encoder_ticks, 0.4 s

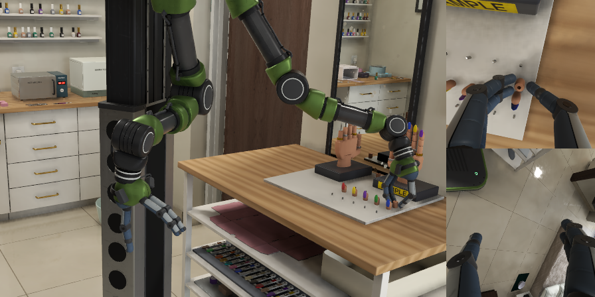R joints 87 -36 125 -10 -90 -86, 142 -372 102, 50 0 -87, 87 0 50, 126, tips 0 -75 146, 12 74 147, -12 74 147. L joints 17 26 51 29 -56 123, 622 349 34, -10 5 -99, 87 -48 -11, 18, tips 0 18 146, 12 -16 147, -12 -18 147. Torso joints 776. Base. Camera 708 -1375 637, -36 89 -27, 92 38 4
3032,1638,3474,1936,1025,1065,126,0,-75,146,12,74,147,-12,74,147,2238,2342,2632,2374,1415,3444,18,0,18,146,12,-16,147,-12,-18,147,776,0,0,2048

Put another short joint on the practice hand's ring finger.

3032,1638,3474,1936,1025,1065,126,0,-75,146,12,74,147,-12,74,147,2238,2342,2630,2375,1416,3442,0,0,10,146,12,-6,147,-12,-10,147,776,0,0,2048
